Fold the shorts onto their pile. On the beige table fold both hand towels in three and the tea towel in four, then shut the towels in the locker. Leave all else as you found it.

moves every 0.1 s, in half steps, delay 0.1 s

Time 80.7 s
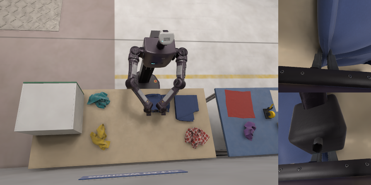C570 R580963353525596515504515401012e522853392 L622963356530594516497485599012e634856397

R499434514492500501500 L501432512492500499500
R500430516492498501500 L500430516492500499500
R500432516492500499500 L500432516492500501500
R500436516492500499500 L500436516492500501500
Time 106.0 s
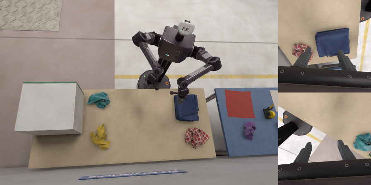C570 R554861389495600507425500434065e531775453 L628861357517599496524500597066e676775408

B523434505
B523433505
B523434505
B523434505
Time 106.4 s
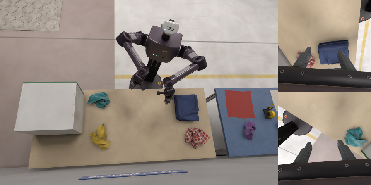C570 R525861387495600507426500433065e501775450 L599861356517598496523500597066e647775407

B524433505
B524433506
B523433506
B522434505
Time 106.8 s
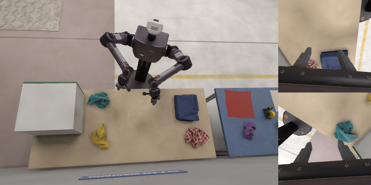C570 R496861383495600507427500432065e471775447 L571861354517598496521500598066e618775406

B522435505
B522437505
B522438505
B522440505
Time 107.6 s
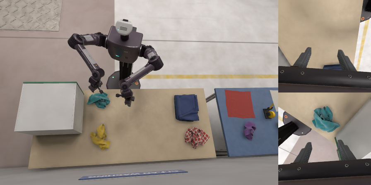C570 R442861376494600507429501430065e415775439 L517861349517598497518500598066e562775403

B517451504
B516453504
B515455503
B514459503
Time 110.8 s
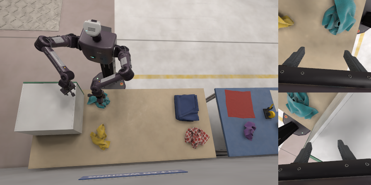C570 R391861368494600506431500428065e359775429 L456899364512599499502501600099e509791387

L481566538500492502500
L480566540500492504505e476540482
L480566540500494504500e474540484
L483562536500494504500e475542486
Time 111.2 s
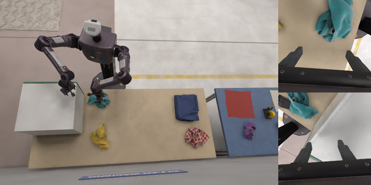C570 R391861368494600506431500428065e359775429 L452914372510599500497500600110e505800382

L490538523e485528491
Le494512497
hold
hold
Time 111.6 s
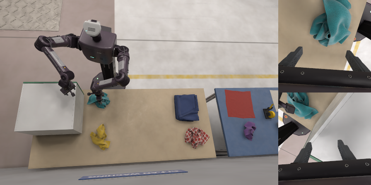C570 R391861368494600506431500428065e359775429 L450921375509600501495500600110e502805380

hold
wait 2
L502500500
hold
hold
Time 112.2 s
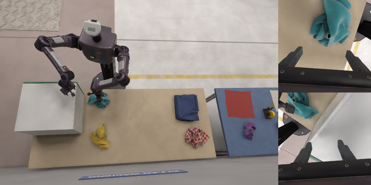C570 R391861368494600506431500428065e359775429 L450921375509600501495500600110e502805380

hold
L507508505500516502495
L511516509502530504489
L513520509504534504500e514518495
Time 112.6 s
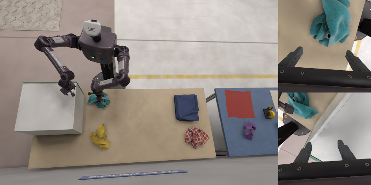C570 R391861369494600506431500428065e359775429 L451923376508600500503499600110e503806380

L513520509504534504484e522526494
L513520509505536506500e526528496
L513518509503536506489e526532496
L511518509502534504500e520524496
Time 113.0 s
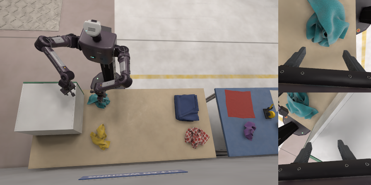C570 R391861368494600506431501428065e359775429 L453927377505600502529497596088e507810379

L511520509504534504495e518520498
L511520509505534506500e518526498
L511518509503536506494e524528500
L511518507502536504500e514522499
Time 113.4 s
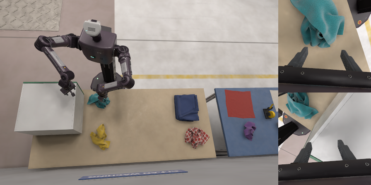C570 R391861368494600506431500428065e359775429 L456931379502600504554495584077e512815379

L513520509504534504495e516524500
L511518509505534506500e522528502
L513520511503534506494e524532504
Re503498494 L511518507502534504500e518528502
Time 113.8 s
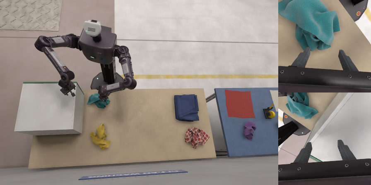C570 R391861368494600506431501428065e359775429 L458936380500600507574496567066e517821379

L511520509504534504495e514530501
L511520509505534506500e510520501
L511520509503536506494e510520503
L511518507502536504500e510526503
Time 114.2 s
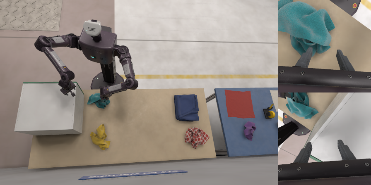C570 R391861368494600506431500428065e359775429 L461941381498599510589497545055e520826380

Re504502496 L513520509504534504495e511528505
L511518509505534506500
L511516509502532504500
L507512507502520502500
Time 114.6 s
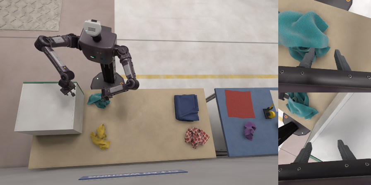C570 R391861368494600506431500428065e359775429 L463945383498599513598499520050e523831381

hold
hold
hold
L507516509491502509494e529520511
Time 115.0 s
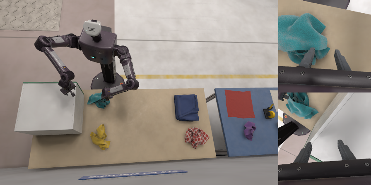C570 R391861368494600506431500428065e359775429 L463946383498599514599500514050e523831381

L511532513482506520489e559534525
L511534513480506522500e565534530
L509530509482504520500e557532531
L505528506487502511500e534532523
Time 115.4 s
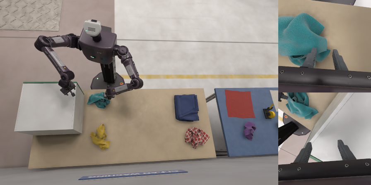C570 R392861369494600506431500428065e359775429 L465952385486599503599514510039e532836385

L500528502494500505500e509528511
L498526500
L496524502
L498522504
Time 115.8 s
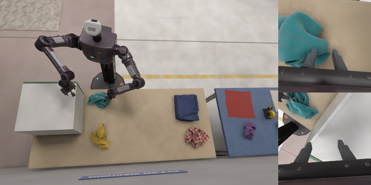C570 R391861368494600506431500428065e359775429 L466959385482598499598518509039e536842389

L498522504
L496520502
L496516502
L498510500
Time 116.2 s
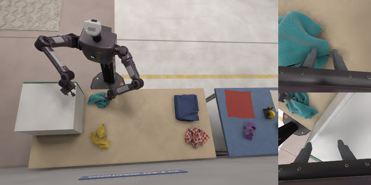C570 R392861369494600506431500428065e359775429 L465963386482598499598518509039e534845388

hold
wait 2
L496498502500500500492
L494500503500500500484
L492500503
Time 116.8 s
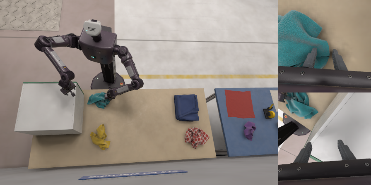C570 R392861368494600506431500428065e359775429 L465964385482598499598518509039e534846388

L492500503500500498477
L494500501
L494500501500500500490
L494498503500500500491
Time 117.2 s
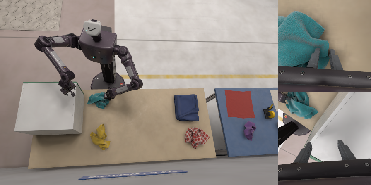C570 R391861368494600506431500428065e359775429 L463964385483599499598517508018e532846388

L494498503500500500492
L494498501500500500492
L494500501500500500490
L496500502500500500492
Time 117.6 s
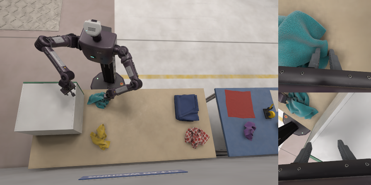C570 R392861368494600506431500428065e359775429 L462964385483598499598517509015e531847387

L498498504500500500495
hold
hold
hold
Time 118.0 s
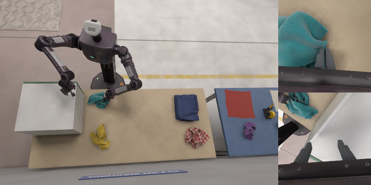C570 R391861368494600506431500428065e359775429 L461964385483598499598517509002e531847387

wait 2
L508476497498504504500
L515452493499506508500
L521446488499506508500
L521452486497508508500
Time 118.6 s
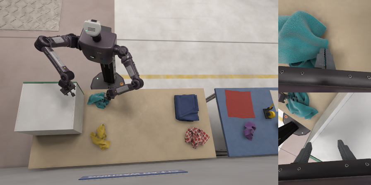C570 R391861368494600506431501428065e359775429 L463959384480598499598520506002e536843389

L522460482497510510500
L522468478495512513500
L521474470494516517500
L521476462492520519500e541492532
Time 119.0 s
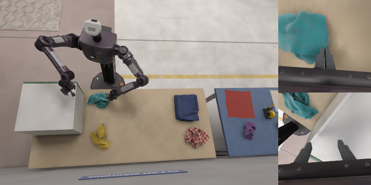C570 R392861368494600506431500428065e359775429 L468950380472596498596528499002e546837394

L520480452492522519500e533496527
L518486452492520517500
L509492469495512511500
hold
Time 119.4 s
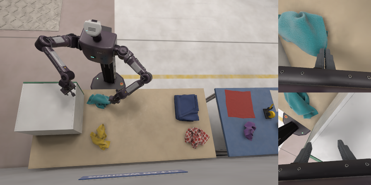C570 R392861369494600506431500428065e359775429 L473946370459591498590540482002e553836400

L498498500
hold
hold
hold
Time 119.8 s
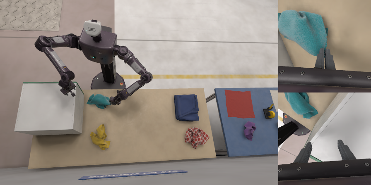C570 R391861368494600506431500428065e359775429 L473946369458591498589541480002e553835400

hold
L498500504
hold
hold
L498498502
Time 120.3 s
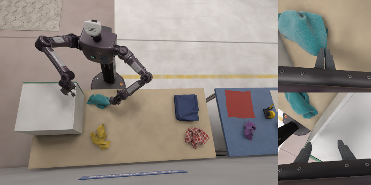C570 R392861368494600506431500428065e359775429 L473946369458591498589541480002e553836400

hold
B500503502
B498512510
B496523520
B495535529
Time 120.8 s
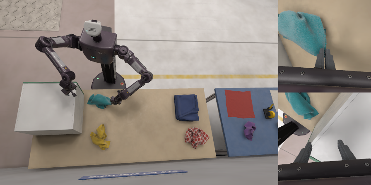C570 R395862367495600506432501426065e362775428 L477946369459591497590540482002e556836401

B494544536
B492549541
B491551542
B492549541
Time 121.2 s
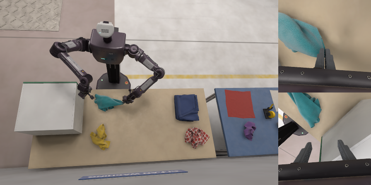C570 R431861361493600506441500419065e386775419 L511947373458591492591541493002e582835412

B493544537
B494537531
B496527523
B498515513
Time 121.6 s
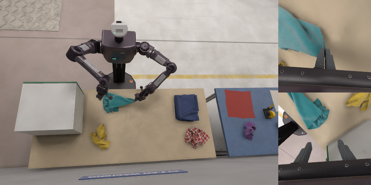C570 R462861360492600505450500413065e412775412 L541946380459590488591541502002e609836427

hold
hold
hold
hold
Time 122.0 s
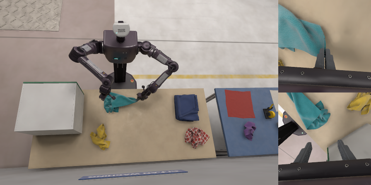C570 R464861360493600505451501413065e418775411 L543946381460591487591541503002e614836430

hold
hold
hold
hold
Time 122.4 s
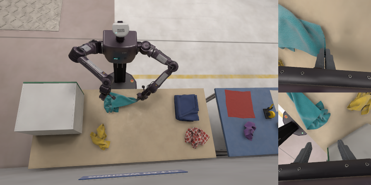C570 R465861360493600505451500413065e418775411 L544946381460591487591541503002e614835431

hold
R498536502498498496500
R506572503497496494497 L498498502
R511586505497494494500
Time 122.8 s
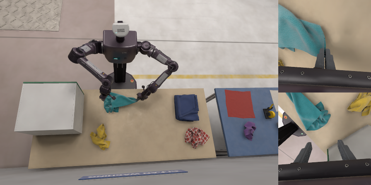C570 R466867360494600504452500412065e417776410 L544946381460591487591541503002e614836431

R512584503495494492500e489538473
R510582503495494492500
R509582505495494492496
R509584505495494492500
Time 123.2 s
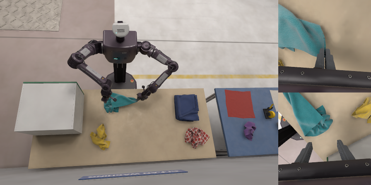C570 R468885360499600501456501410058e414785404 L544946381460591487591541503002e614835431

R508584503497496492500e491562469
R510584503497496492500e491566471
R510584501495494492496e489572473
R510582503495494492500e494568476
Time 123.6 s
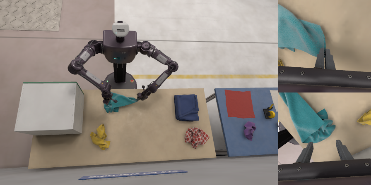C570 R471904360504600499460501408054e412797398 L544946381460591487591541503002e614836431

R508582503495494492500
R508582503495494492500
R510582503495496492496
R510584503495496492500e507566487
